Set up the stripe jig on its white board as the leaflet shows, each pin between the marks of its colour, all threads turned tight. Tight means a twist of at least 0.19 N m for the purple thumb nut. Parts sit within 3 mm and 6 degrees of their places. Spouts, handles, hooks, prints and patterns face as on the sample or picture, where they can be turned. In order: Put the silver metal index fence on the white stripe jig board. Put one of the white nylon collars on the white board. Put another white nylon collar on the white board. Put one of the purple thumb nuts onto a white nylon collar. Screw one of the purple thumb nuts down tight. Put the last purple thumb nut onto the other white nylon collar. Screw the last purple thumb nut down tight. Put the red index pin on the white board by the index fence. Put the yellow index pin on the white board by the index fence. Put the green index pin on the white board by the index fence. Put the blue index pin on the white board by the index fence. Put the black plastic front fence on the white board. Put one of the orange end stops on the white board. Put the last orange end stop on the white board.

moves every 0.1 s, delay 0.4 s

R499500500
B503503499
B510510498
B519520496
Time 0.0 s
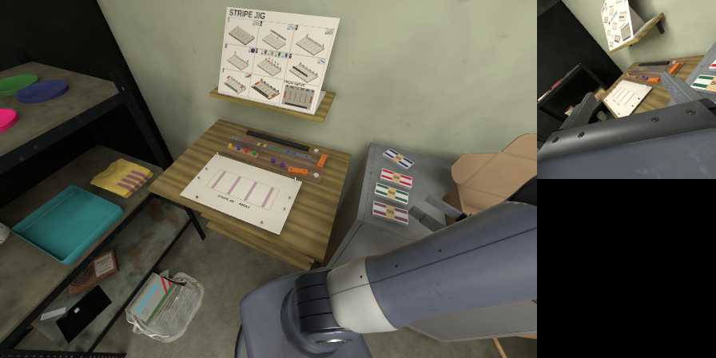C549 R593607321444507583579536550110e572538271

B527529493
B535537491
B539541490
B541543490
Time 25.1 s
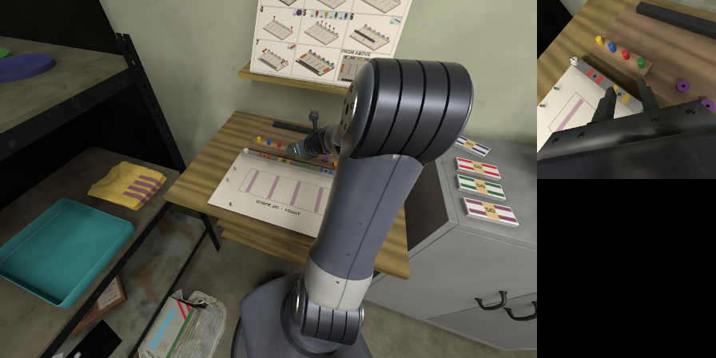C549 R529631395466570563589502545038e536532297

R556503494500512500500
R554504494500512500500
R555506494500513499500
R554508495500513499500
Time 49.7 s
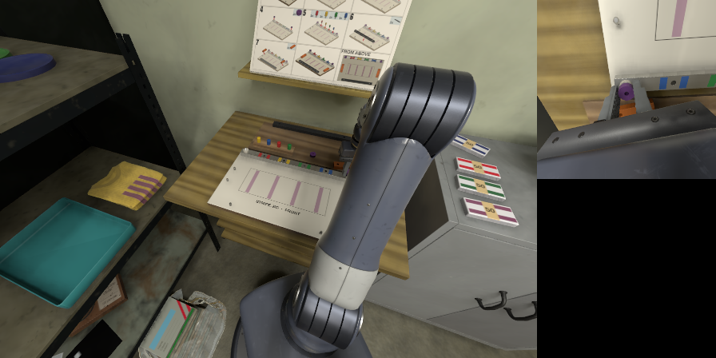C549 R573641373500600500402500522024e545537307

R500500500500556500500
R500500500500556500500
R500500500500554500500
R500500500500554500500
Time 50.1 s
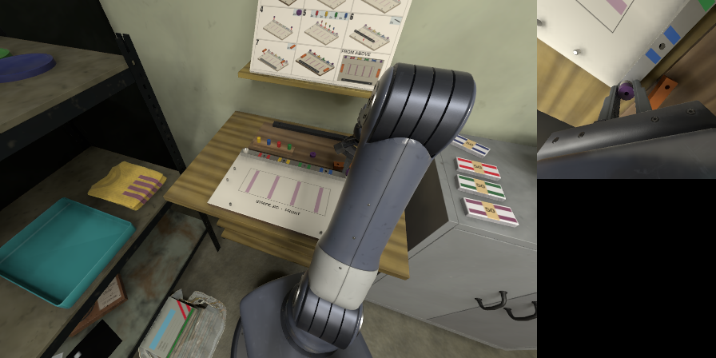C549 R573641373499600500450500587024e545537307

R500500500500555500500
R500500500500555500500
R500500500499555500500
R500500499499555500500
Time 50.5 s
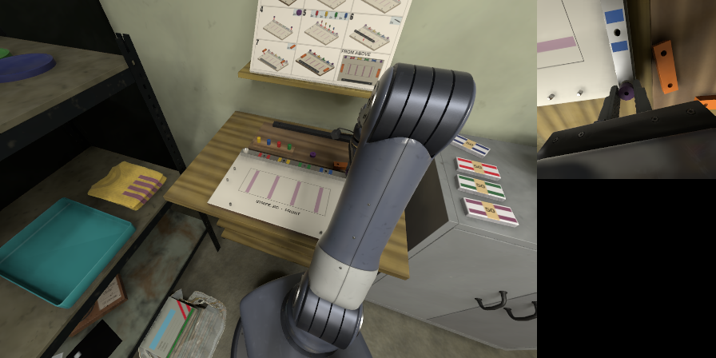C549 R573641373499600500531500595024e545537307

R500500499500554500500
R500500499500542500500
R500500499500520500500
hold
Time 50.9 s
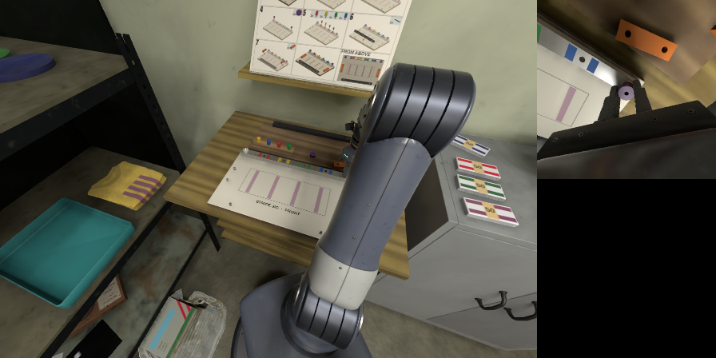C549 R573641373500600500591501540024e545537307

hold
R500500500500500501510
R500500500500500501508
hold
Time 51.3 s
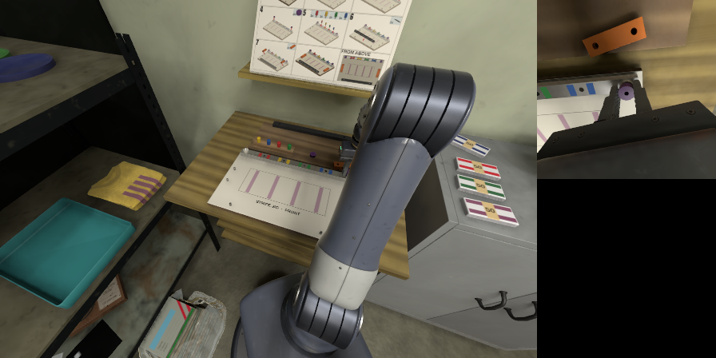C549 R573641373500600500598500483024e545537307

hold
R500499499500496500500
R500499499500477500500
R500499500500456500500
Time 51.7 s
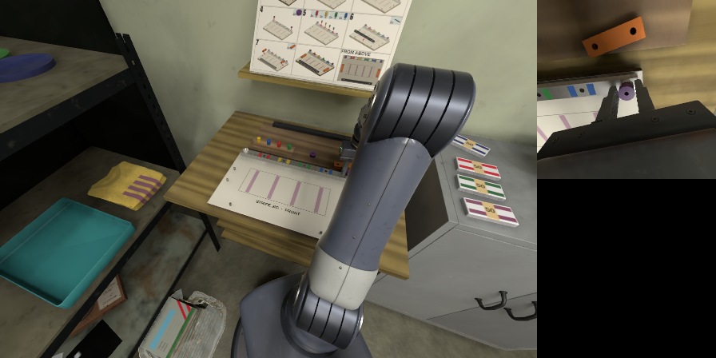C549 R573641373499600500598501483032e545537307

R500500500501446500500
R500500500501446500500
R500499499500446500500
R500499499500445500500
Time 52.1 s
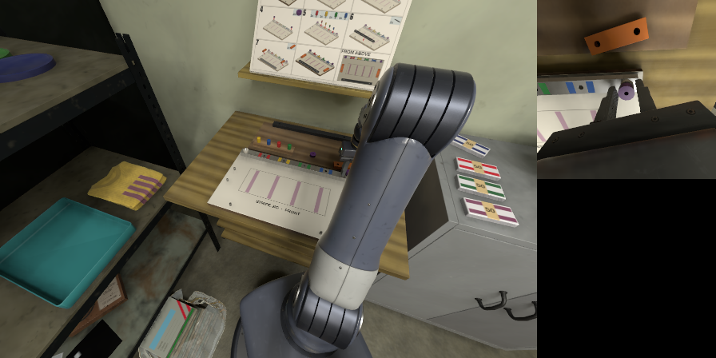C549 R573641373499600500600501497032e545537307

R500500500501445500500
R500500500501446500500
R500500499500445500500
R500499499500445500500
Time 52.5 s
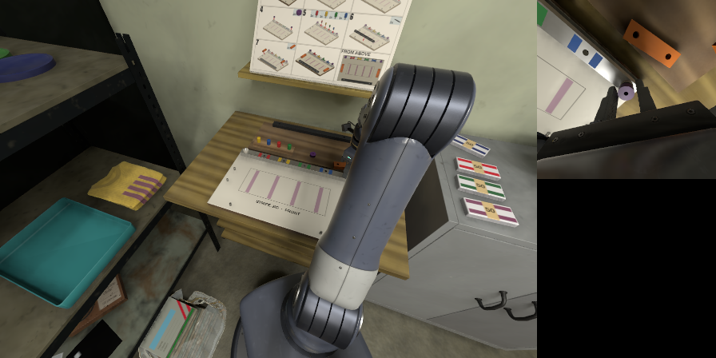C549 R573641373499600499562501578032e545537307

R500499500500445500500
R500499500500446500500
R500500499500445500500
R500500499501445500500
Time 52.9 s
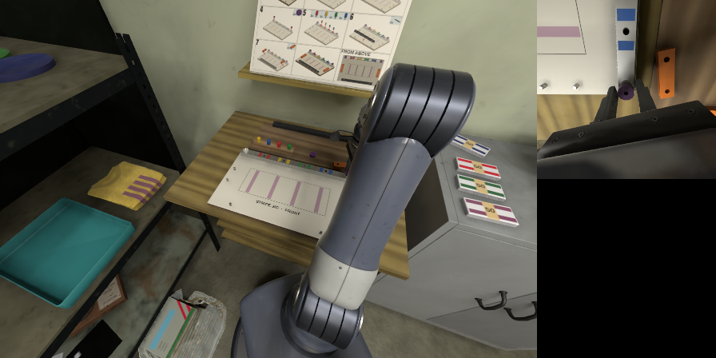C549 R573641373499600499495501600032e545537307

R500500500501445500500
R500500500500445500500
R500500499500446500500
R500499499500446500500
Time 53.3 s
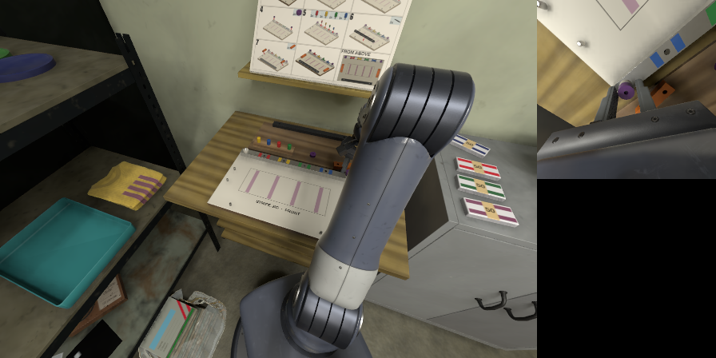C549 R573641373500600499423500564032e545537307

R500499500500446500500
R500500500500446500500
R500500499500445500500
R500499499501445500500
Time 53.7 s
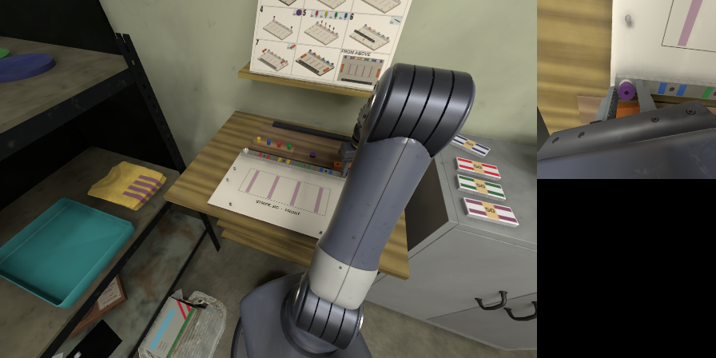C549 R573641373499600500401499485032e545537307

R500499500501445500500
R500500500500445500500
R499500500500446500500
R500499499500445500500
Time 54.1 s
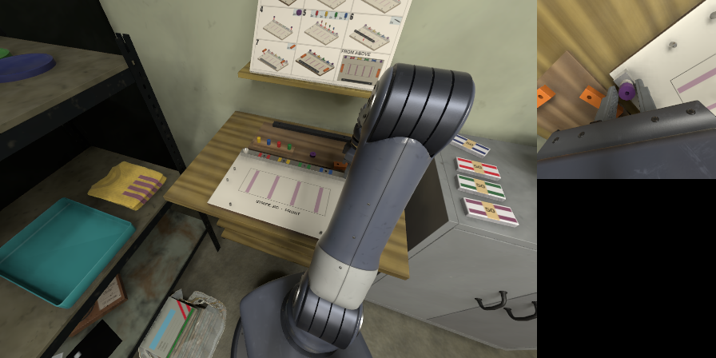C549 R573641373500600499453499412032e545537307

R500499499501445500500
R500500500501450500500
R500500500500468500500
hold
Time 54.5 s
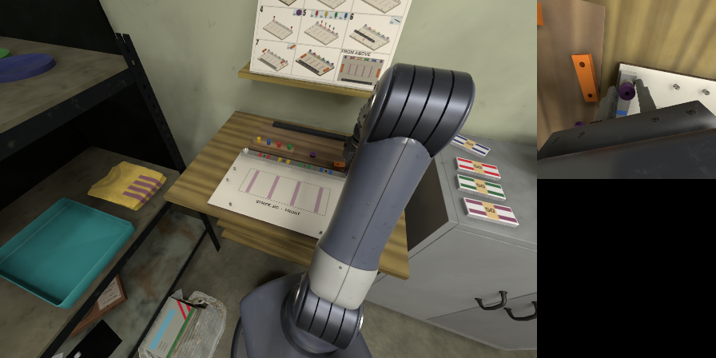C549 R573641373499600499533500406032e545537307

hold
R500499499500500500468
hold
hold
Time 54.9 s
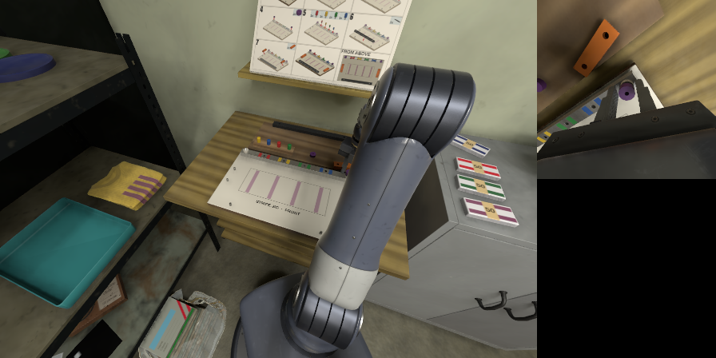C549 R573641373499600500580500440032e545537307

hold
R500500500500504500500
R500500500500523500500
R500500500500544500500
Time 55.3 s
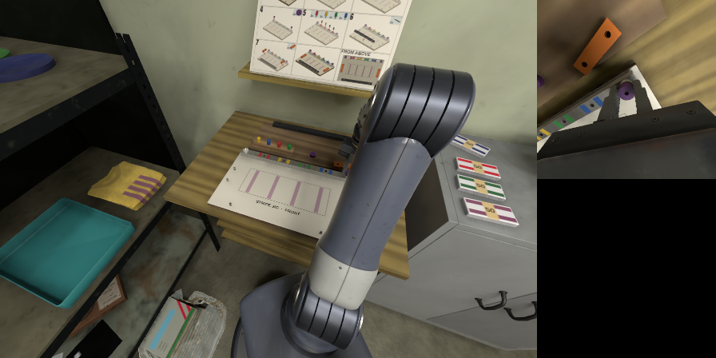C549 R573641373499600499581500441025e545537307

R500500500500553500500
R500500500500554500500
R500500500500555500500
R500500500500554500500
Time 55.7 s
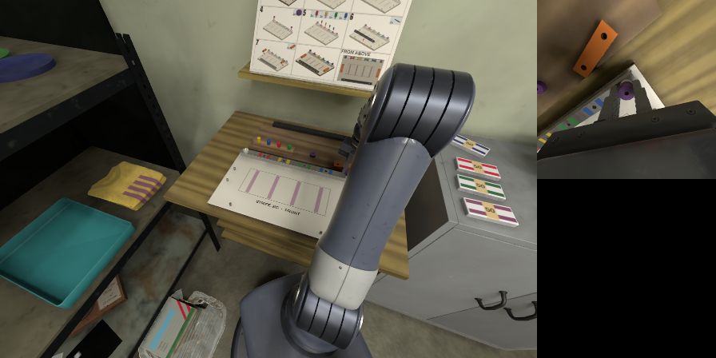C549 R573641373499600499564500423024e545537307

R500500500499554500500
R500500500499554500500
R500500500500555500500
R500500500500555500500
